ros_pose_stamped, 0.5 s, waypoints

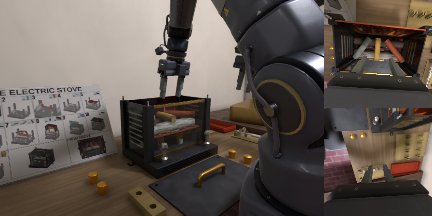R 385 -237 252, 20 0 -98, 98 -1 20, 30. L 519 33 237, 20 0 -98, 0 -100 0, 65. Base. Camera -1 492 311, 77 -62 -18, -63 -78 -1
right_pose: {position: {x: 0.3846, y: -0.2374, z: 0.2522}, orientation: {x: 0.708, y: 0.698, z: 0.072, w: 0.072}}
right_gripper: {position: 0.0303}
left_pose: {position: {x: 0.5188, y: 0.0326, z: 0.2369}, orientation: {x: -0.995, y: 0.001, z: -0.099, w: 0.000}}
left_gripper: {position: 0.0654}
base: {forward: 0.0000, left: 0.0000, turn_left: 0.000}

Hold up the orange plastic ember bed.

right_pose: {position: {x: 0.3847, y: -0.2379, z: 0.2524}, orientation: {x: 0.709, y: 0.697, z: 0.072, w: 0.073}}
left_pose: {position: {x: 0.5254, y: 0.0330, z: 0.2043}, orientation: {x: -0.995, y: 0.003, z: -0.100, w: 0.000}}
base: {forward: -0.0002, left: -0.0003, turn_left: 0.000}
